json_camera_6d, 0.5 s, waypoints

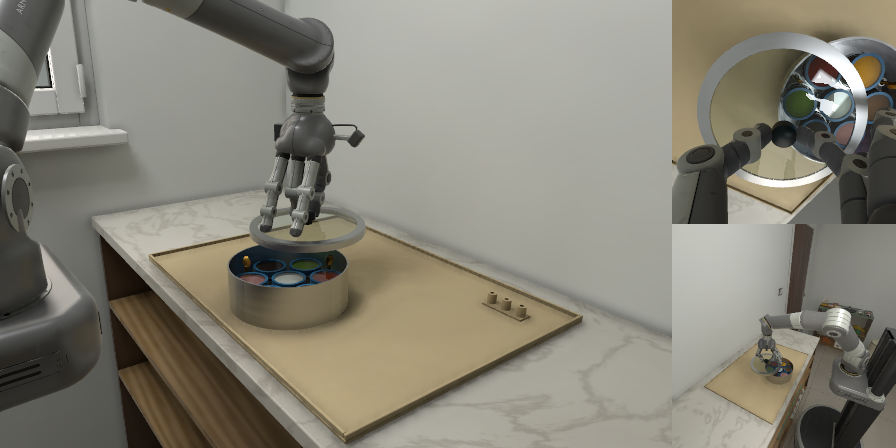R -52 -28 995, -2 95 32, -40 29 -87, 24, tips 0 -25 176, 30 106 172, 0 23 178, -30 99 175. Base. Camera 1300, 1 -95 -32
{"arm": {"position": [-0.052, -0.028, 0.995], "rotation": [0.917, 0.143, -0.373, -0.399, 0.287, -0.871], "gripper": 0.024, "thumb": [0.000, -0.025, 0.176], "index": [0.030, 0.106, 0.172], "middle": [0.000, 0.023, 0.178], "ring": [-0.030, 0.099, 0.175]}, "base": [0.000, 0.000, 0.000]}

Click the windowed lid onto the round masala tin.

{"arm": {"position": [-0.081, 0.014, 0.915], "rotation": [0.917, 0.140, -0.374, -0.399, 0.274, -0.875], "gripper": 0.010, "thumb": [0.000, -0.018, 0.174], "index": [0.030, 0.109, 0.170], "middle": [0.000, 0.010, 0.174], "ring": [-0.030, 0.099, 0.175]}, "base": [0.000, 0.000, 0.000]}
